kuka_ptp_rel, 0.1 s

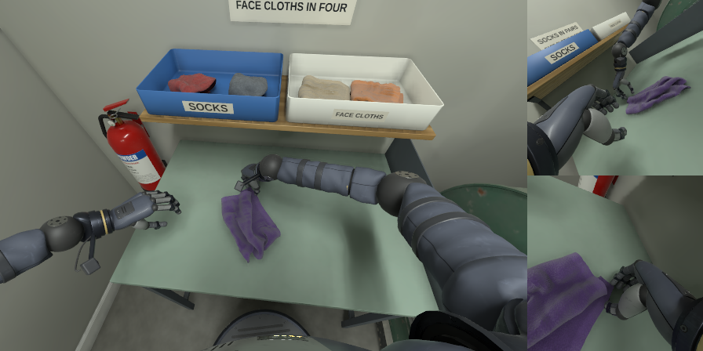R joints 58 19 -86 75 41 -47 39, 586 -10 834, -4 -3 -100, 86 51 -5, 34, tips 15 22 124, 21 71 126, 4 71 125, -13 72 121, -28 74 109. L joints 22 76 -57 110 -23 22 78, 435 230 941, 26 -43 -87, -45 74 -50, 41, tips 15 -19 125, 21 -75 125, 4 -75 125, -12 -75 122, -27 -77 109. Torso joints 784. Base. Head -6 52. Camera 125 -7 1489, 62 -6 -78, -10 -100 0

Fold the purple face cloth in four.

R: PTP_REL {A1 0.80, A2 -1.44, A3 -0.35, A4 -3.05, A5 5.25, A6 -0.29, A7 -5.47}
R: GRIP(34.0)
L: GRIP(40.8)
